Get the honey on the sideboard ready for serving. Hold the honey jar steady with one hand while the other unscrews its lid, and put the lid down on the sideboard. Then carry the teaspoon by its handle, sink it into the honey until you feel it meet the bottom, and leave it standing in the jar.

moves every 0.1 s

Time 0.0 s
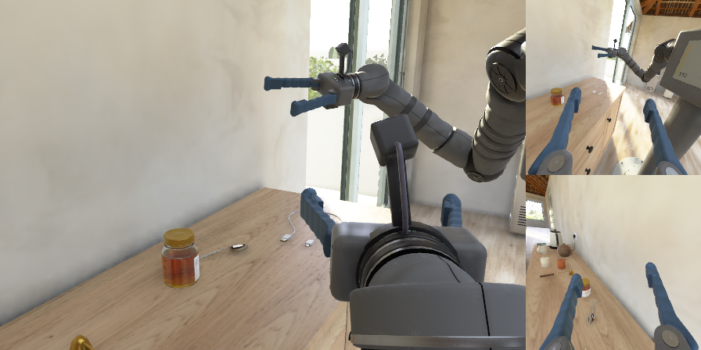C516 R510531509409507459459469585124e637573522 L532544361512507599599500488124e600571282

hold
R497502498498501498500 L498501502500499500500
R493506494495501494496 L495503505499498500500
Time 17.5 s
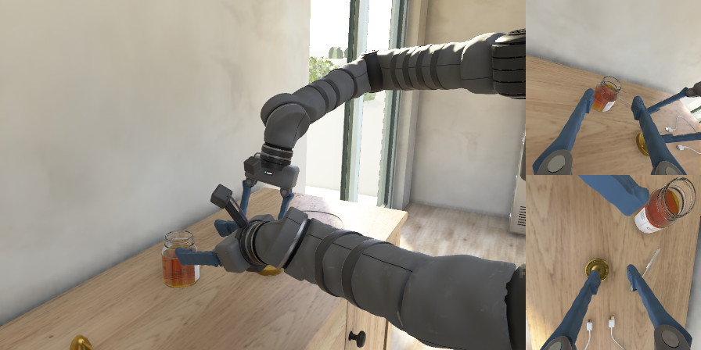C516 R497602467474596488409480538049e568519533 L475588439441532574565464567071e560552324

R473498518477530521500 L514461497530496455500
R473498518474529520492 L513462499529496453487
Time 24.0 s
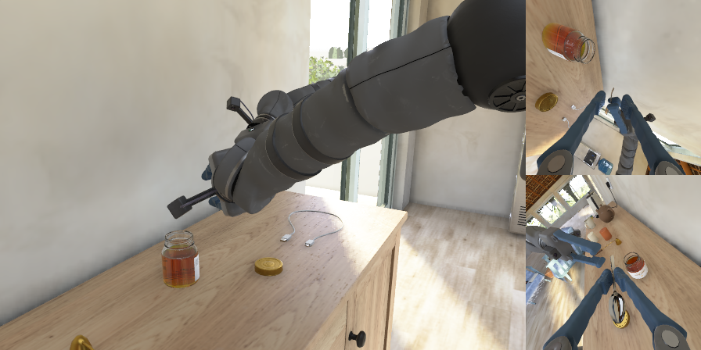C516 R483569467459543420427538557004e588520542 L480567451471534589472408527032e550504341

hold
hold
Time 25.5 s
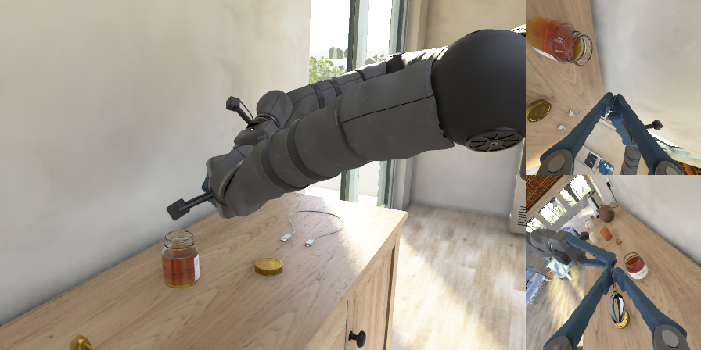C516 R483569467459543419427538557004e587520542 L477571459470534589473407527002e550513348

L499500500
hold
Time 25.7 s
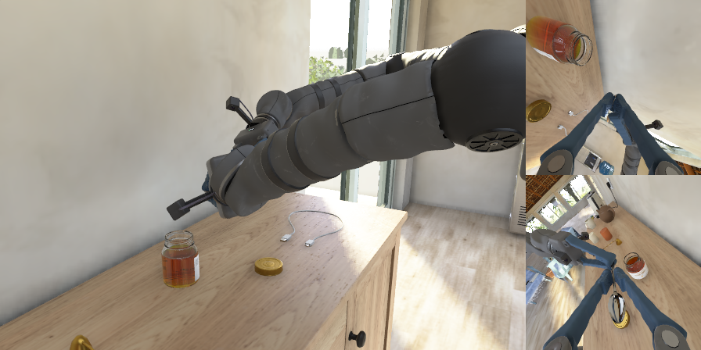C516 R483569467459543419427538557004e587520542 L477571459470534589474407527001e550513348

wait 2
R501501500500500500530
hold
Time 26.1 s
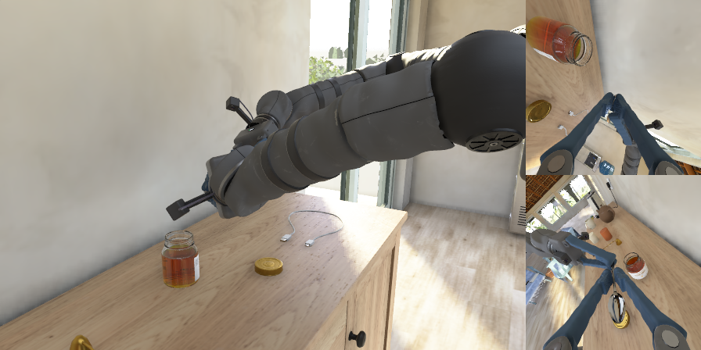C516 R483569467459543419427538557004e587520542 L477572459470534589474407527001e550513348

hold
hold
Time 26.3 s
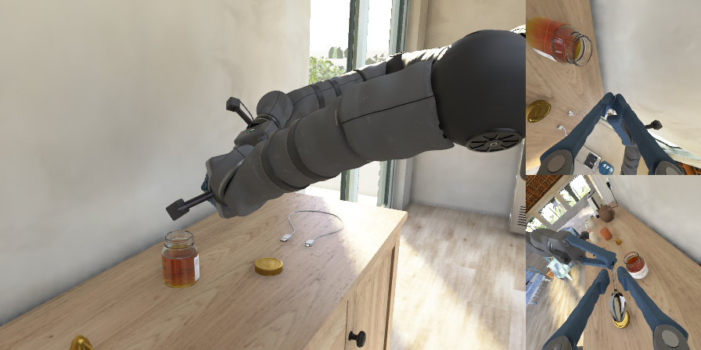C516 R483570467459543419427538557017e587520542 L477571459470534589474407527001e550513348

hold
R500499500
R500497502
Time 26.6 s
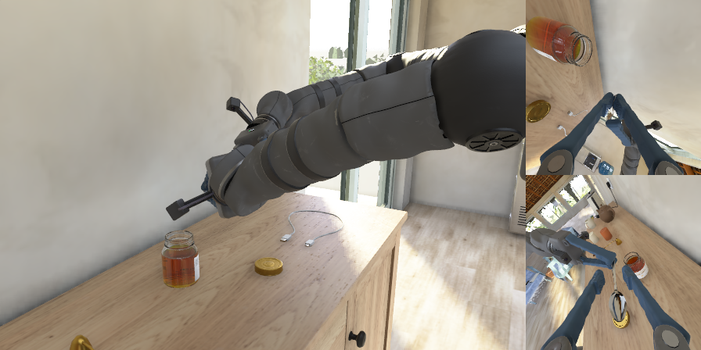C516 R483570467459543419427538557036e588520542 L477571459470534589473407527001e550513348

R501493506
R502485514
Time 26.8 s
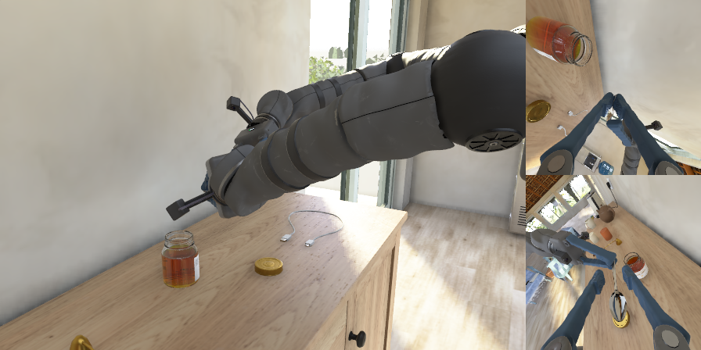C516 R484569467459543419427538557036e588520543 L477571459470534589473407527001e550513348

R504476523
R507472536500500500519 L499499500498501502500
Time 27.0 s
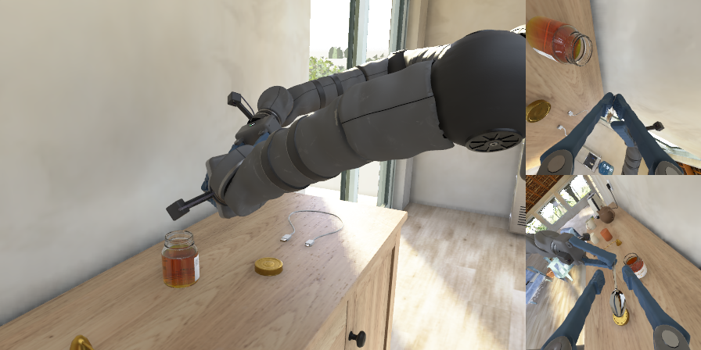C516 R484566470459543420427538557036e589518543 L477571459470534589473407527001e550513348

R510475549 L498497499495502506500
R513481558500499500537 L495492498489504513500
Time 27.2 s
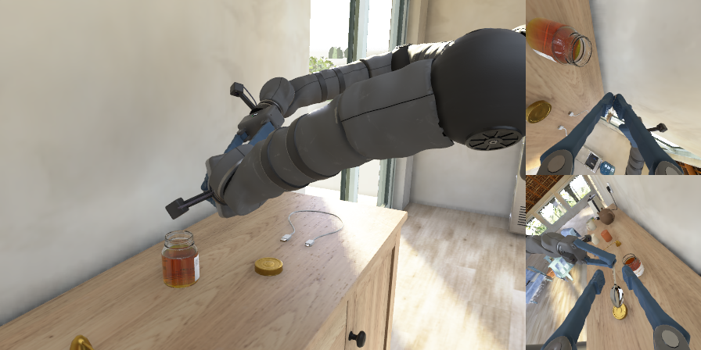C516 R485562475459543420427538557036e592514544 L477571459470535589474407527001e550512349

R514487563 L491487496482507522500e501474507
R513491554 L490486496481507524500e501476505
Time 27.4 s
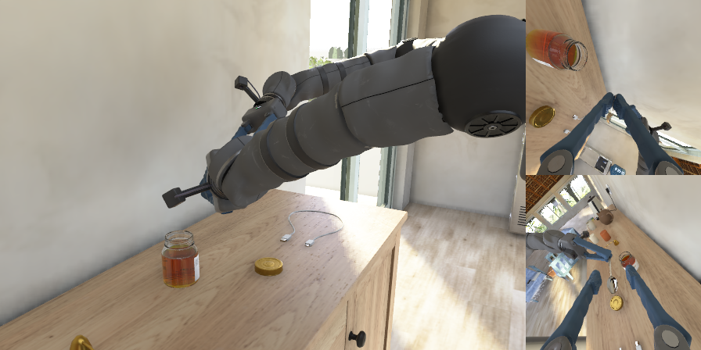C516 R487560484459543420427538557049e595511545 L476570459469538587481408533001e550509349

R508495535500500500500 L492490497486506518500e500488500
R504498516 Le499501495
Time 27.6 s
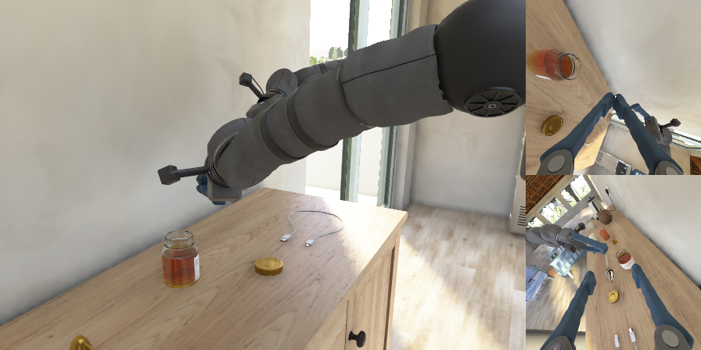C516 R489558494459543419427538557073e597509546 L474568458467544584498411546001e550506350

Le498510491
L499499499e498514490
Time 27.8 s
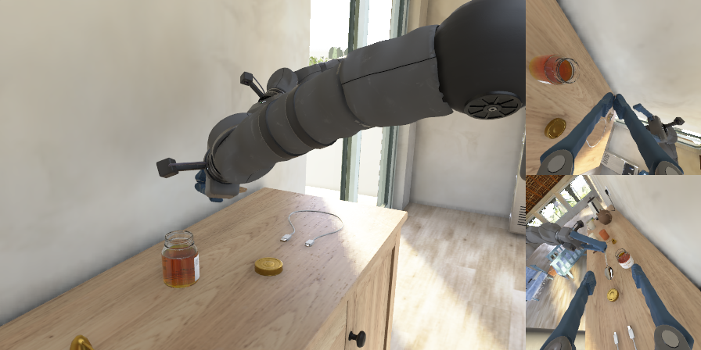C516 R490558495459543419427538557073e597509546 L474567458467544583501412547001e550507349

Le499515490
Le499515491
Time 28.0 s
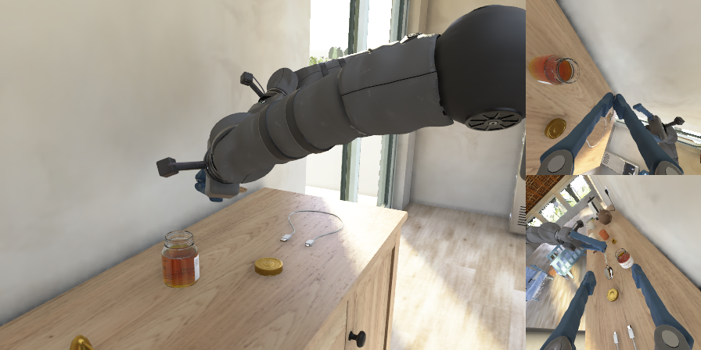C516 R490558495459543419427538557073e597509546 L474567458467544583501412547001e550509348

R500500500 Le499515491
Le500516492
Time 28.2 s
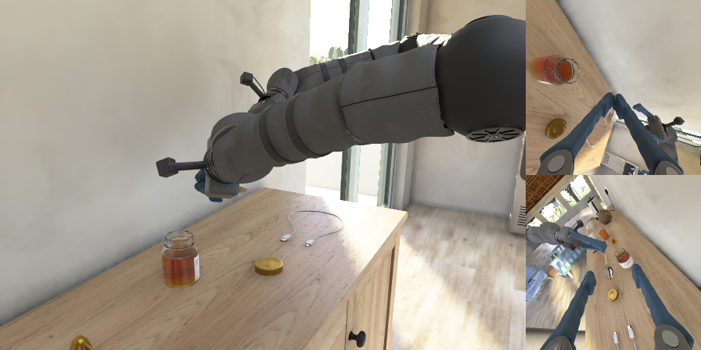C516 R490558495459543419427538557073e597509546 L474567458467544583501412547001e550511346

Le500517493
Le500518493
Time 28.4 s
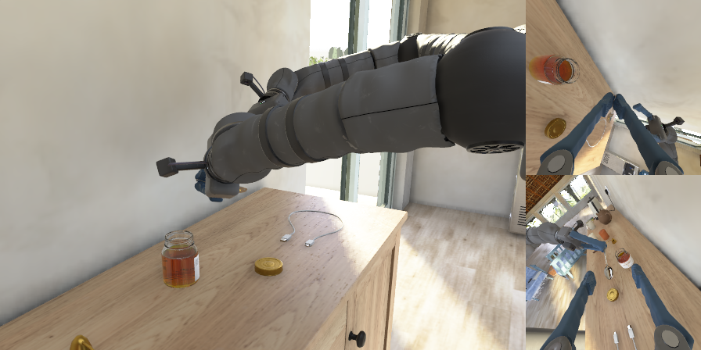C516 R490558495459543419427538557073e597509546 L474567458467544583501412547001e550514345

Le501519493
Le501520494
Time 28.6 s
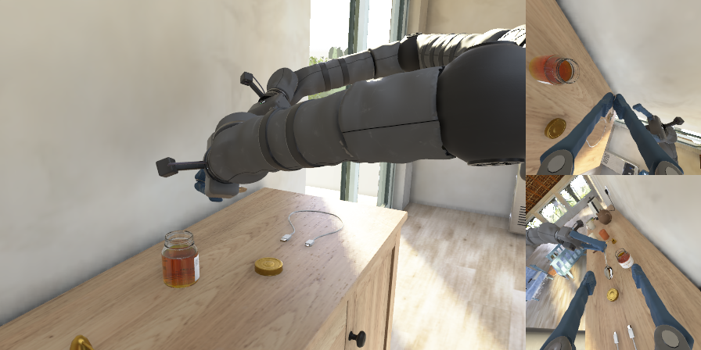C516 R490558495459543419427538557073e597509546 L474567458467544583501412547001e550516344

Le502521495
Le502523495
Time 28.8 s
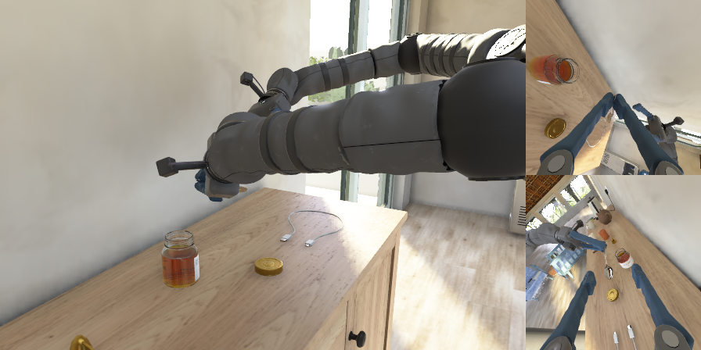C516 R490558495459543419427538557073e597509546 L474567458467544583501412547001e550520343

Le503525496
Le504527497
